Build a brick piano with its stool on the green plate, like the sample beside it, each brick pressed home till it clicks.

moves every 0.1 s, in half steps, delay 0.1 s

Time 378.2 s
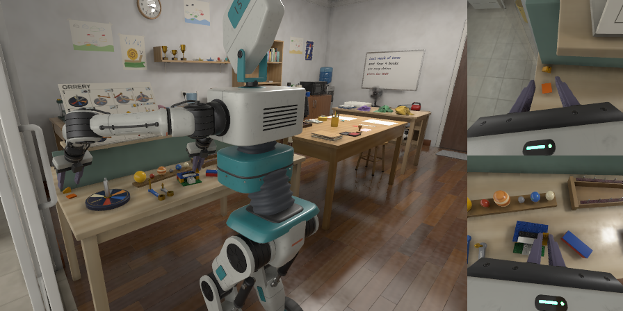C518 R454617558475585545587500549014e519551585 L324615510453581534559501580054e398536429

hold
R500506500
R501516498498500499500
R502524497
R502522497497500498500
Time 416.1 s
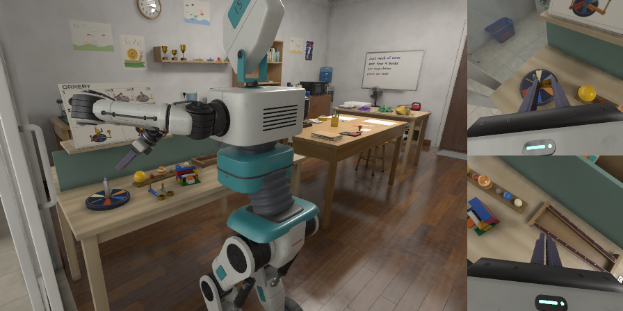C518 R477599608456588516533500594005e582534600 L385597507428569505506500600031e397526443

L578566484500496500500
L564574487500496500500
L545580489e510552557
L525578495e507544536
L507570500e508540520
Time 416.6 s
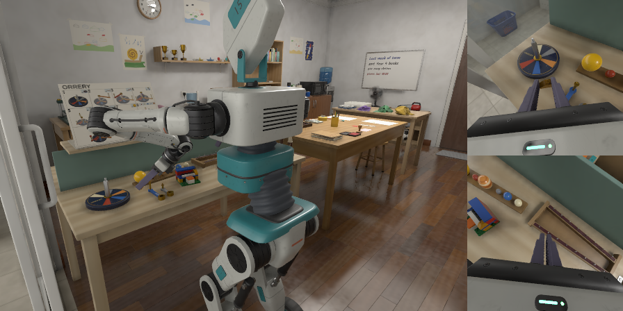C518 R477599608456588516533500594005e582534600 L404618503427569502503500600031e398542462

L500548500e504526508
L500526500501500498500e502510504
Le500500500
hold
hold
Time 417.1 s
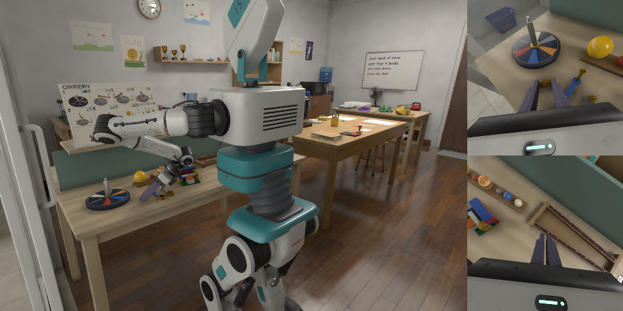C518 R477599608456588516533500594005e582534600 L404627503428569502503500600031e399545463

hold
L500502500500500500513
hold
hold
hold
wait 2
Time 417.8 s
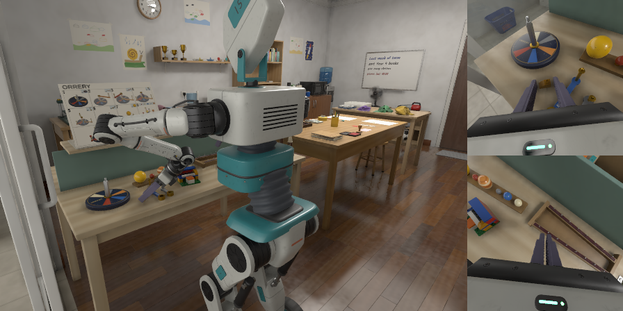C518 R477599608456588516533500594005e582534600 L404627503428569503503499600044e399545464

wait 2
L499476497
L498452496498500499500
L497456501499504497500
L498474503498510496500
L494482506497522493500
